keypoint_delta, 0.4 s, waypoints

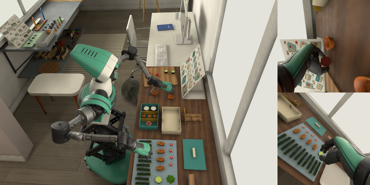R -49 1158 694, -1 100 0, 100 1 8, 13, tips 15 33 125, 24 61 125, 6 61 125, -10 40 66, -21 39 59. L 181 1322 1403, 42 70 58, -80 0 59, 23, tips 15 -20 124, 15 -72 125, 6 -43 65, -9 -41 57, -21 -41 52. Base. Camera 2214, -5 69 72, 100 7 0

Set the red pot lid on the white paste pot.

R500500500495500500504500501t500500500i500500500m500500500r500500500l500500500 L519476526476544442452544459t501489498i501511498m500499498r499499499l500499499 B500500500
